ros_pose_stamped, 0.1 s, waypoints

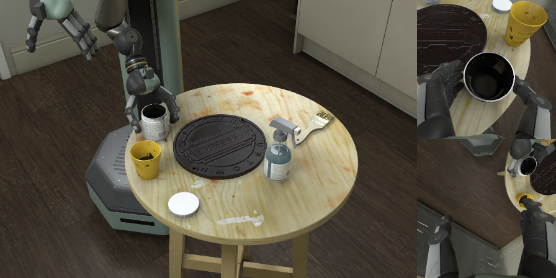R 559 13 1064, 0 0 -100, 0 100 0, 126, tips 0 -75 145, 23 74 147, 0 74 147, -23 74 147. L 470 190 800, 58 43 -69, 59 -81 0, 87, tips 0 53 145, 23 -52 147, 0 -52 147, -23 -51 147. Camera 1511 542 1655, -75 -15 -65, -18 98 -2
right_pose: {position: {x: 0.5593, y: 0.0130, z: 1.0639}, orientation: {x: -0.001, y: -1.000, z: 0.000, w: 0.002}}
right_gripper: {position: 0.1261}
right_thumb: {thumb_x: 0.0000, thumb_y: -0.0752, thumb_z: 0.1451}
right_index: {index_x: 0.0230, index_y: 0.0735, index_z: 0.1468}
right_middle: {middle_x: 0.0000, middle_y: 0.0735, middle_z: 0.1468}
right_ring: {ring_x: -0.0230, ring_y: 0.0735, ring_z: 0.1468}
left_pose: {position: {x: 0.4702, y: 0.1903, z: 0.8003}, orientation: {x: -0.875, y: -0.285, z: -0.373, w: 0.122}}
left_gripper: {position: 0.0874}
left_thumb: {thumb_x: 0.0000, thumb_y: 0.0534, thumb_z: 0.1447}
left_index: {index_x: 0.0230, index_y: -0.0518, index_z: 0.1470}
left_middle: {middle_x: 0.0000, middle_y: -0.0516, middle_z: 0.1466}
left_ring: {ring_x: -0.0230, ring_y: -0.0513, ring_z: 0.1468}

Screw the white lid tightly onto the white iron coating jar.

right_pose: {position: {x: 0.5495, y: 0.0126, z: 1.0428}, orientation: {x: -0.069, y: -0.995, z: -0.053, w: 0.055}}
right_gripper: {position: 0.1090}
right_thumb: {thumb_x: 0.0000, thumb_y: -0.0634, thumb_z: 0.1453}
right_index: {index_x: 0.0230, index_y: 0.0611, index_z: 0.1470}
right_middle: {middle_x: 0.0000, middle_y: 0.0611, middle_z: 0.1470}
right_ring: {ring_x: -0.0230, ring_y: 0.0611, ring_z: 0.1470}
left_pose: {position: {x: 0.4654, y: 0.1870, z: 0.8380}, orientation: {x: -0.875, y: -0.285, z: -0.373, w: 0.122}}
left_gripper: {position: 0.0926}
left_thumb: {thumb_x: 0.0000, thumb_y: 0.0563, thumb_z: 0.1447}
left_index: {index_x: 0.0230, index_y: -0.0545, index_z: 0.1470}
left_middle: {middle_x: 0.0000, middle_y: -0.0548, middle_z: 0.1466}
left_ring: {ring_x: -0.0230, ring_y: -0.0549, ring_z: 0.1469}
